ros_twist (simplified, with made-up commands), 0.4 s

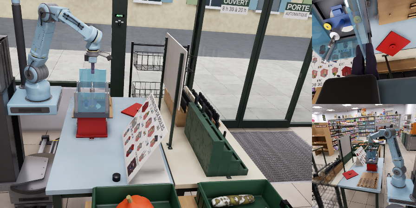R 411 -292 1132, 0 0 -100, 3 100 0, 3. Base. Camera 423 -1762 1625, 22 88 -42, 98 -20 9

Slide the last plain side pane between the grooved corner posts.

twist: {linear: {x: 0.000, y: 0.000, z: -0.116}, angular: {x: 0.00, y: 0.00, z: 0.00}}
gripper: {position: 0.000}
cmd_vel: {linear: {x: 0.000, y: 0.000}, angular: {z: 0.000}}
